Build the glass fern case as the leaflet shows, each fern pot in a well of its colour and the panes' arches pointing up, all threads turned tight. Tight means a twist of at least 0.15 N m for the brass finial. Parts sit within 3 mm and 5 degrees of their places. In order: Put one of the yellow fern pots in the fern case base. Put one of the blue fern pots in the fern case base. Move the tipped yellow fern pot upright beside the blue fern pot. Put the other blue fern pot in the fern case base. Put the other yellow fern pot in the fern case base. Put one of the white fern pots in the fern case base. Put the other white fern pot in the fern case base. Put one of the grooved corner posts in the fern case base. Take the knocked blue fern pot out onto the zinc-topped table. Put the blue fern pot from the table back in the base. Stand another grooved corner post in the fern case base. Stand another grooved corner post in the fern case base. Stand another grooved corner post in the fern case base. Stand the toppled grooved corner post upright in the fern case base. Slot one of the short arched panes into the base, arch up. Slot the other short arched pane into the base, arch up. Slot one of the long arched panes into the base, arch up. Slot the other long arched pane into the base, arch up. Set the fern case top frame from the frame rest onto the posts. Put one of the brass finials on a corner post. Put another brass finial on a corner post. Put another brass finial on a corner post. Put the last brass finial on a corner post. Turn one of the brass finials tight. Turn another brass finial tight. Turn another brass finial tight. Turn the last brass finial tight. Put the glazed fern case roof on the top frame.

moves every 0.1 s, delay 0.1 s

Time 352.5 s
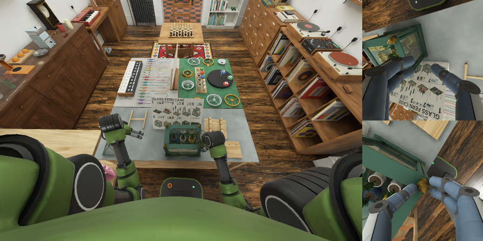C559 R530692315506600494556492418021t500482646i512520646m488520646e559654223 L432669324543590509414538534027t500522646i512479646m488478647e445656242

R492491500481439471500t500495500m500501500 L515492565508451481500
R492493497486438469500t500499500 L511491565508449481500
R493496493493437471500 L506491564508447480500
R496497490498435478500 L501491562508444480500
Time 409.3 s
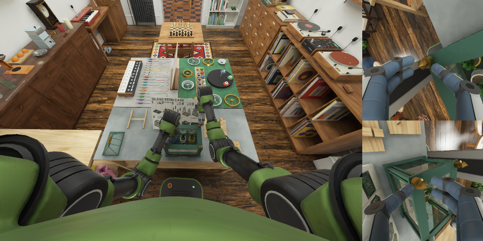C559 R532689356497578438496438422026t500478646i512521647m488521646e545641291 L472689317462579452548562562026t500522646i512479646m488479647e448655258

R501504498501501500500t500503500i500497500m500498500 L500504499500502500500t500497500i500502500m500503500
R502502498501511500500t500505500i500495500m500496500 L501502498500511499500t500496500i500505500m500505500
R504501499501523500500t500500501m500497501 L503501497500524499500i500504501
R506500497500541500500t500498500m500496500 L504500494500543499500i500505500m500505500
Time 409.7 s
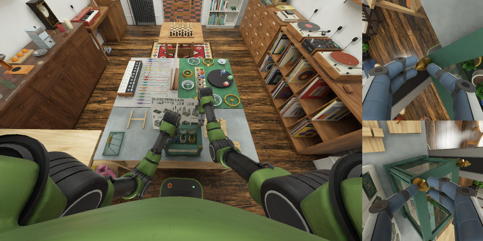C559 R532690356494579439492438422014t500484645i512515647m488516646e546642291 L473690317459579454552562559014t500515646i512484647m488485647e448655257

R507500495500555500500t500503499i500498499m500498499 L505500491500559500500t500496498i500503499m500503499
R508500493500565500500t500507498i500497499m500497499 L503500489500569500500t500494497i500504498m500505498
R507500492500568500500 L501500488500573500500t500492497i500505498m500506498
R505500491500569500500i500498499m500497499 L499500489500574500500
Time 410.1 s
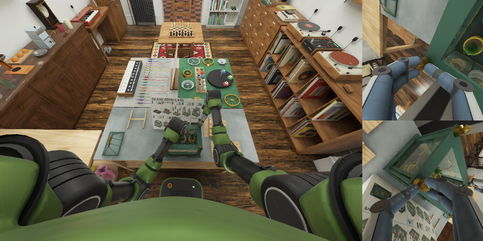C559 R533690355459579454448438441010t500487645i512512646m488515647e550645286 L473690315439579488577562514006t500511644i512488646m488488646e446656251

R503500490500569500500t500504499i500497499m500495498 L496500490500574500500
R501500490499570500500t500504499i500497499m500494498 L494500491500574500500t500494498i500504498m500505498
R499501490499569500500t500502500i500499500m500496499 L492500493499573500500t500493497i500505498m500506498
R497501490499568500500i500499500 L491500495499573500500t500492497
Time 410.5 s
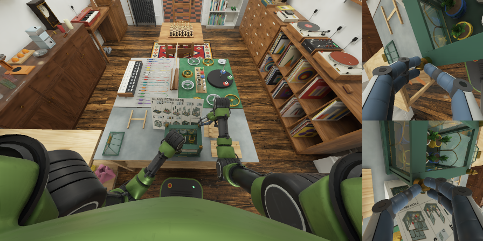C559 R534690354438579497421438496006t500489644i512510645m488514646e553651272 L473690314452579539562562451005t500511644i512489646m488489646e435655239

R496501491500567500500i500498499m500496499 L490500497499571500500t500493498
R494501493500564500500t500503499 L490500499500568500500m500505498
R494501494500561500500 L491500500500565500500t500494498i500504499
R493501496499558501500 L492501502500563501500i500503499m500504498
